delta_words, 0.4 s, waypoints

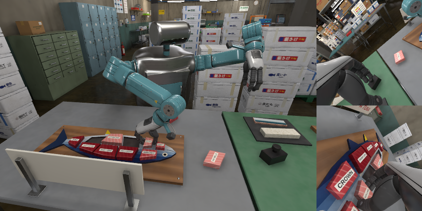R -52 452 521, 4 97 24, -99 0 16, 32, tips 15 20 125, 21 66 126, 5 67 126. L 367 249 625, 0 100 -1, 5 1 100, 45, tips 15 -16 124, 21 -77 126, 4 -77 126. Base. Camera 492, -1 48 88, 100 2 0

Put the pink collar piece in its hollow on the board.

R right 2 up 16 tipaway 0 open 7t500497500i500504500m500504500 L right 0 open 1t500500500i500500500m500500500 B500500500
